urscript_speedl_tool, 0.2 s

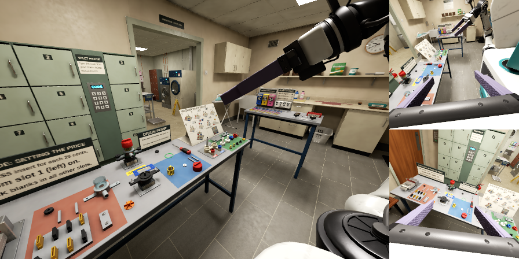R 111 36 350, -67 55 49, 55 -7 83, 128. L -211 70 14, 57 45 69, 77 -3 -63, 128. Base. Head -45 22. Camera 497, 0 37 93, 100 0 0

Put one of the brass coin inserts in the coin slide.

speedl(in_tool([0.000, 0.000, 0.000, 0.00, 0.00, 0.00]), a=5) # right
rq_move(0) # right
speedl(in_tool([0.000, 0.000, 0.000, 0.00, 0.00, 0.00]), a=5) # left
rq_move(0) # left
set_base([0.138, -0.007, -0.50])
set_head([0.00, 0.00])
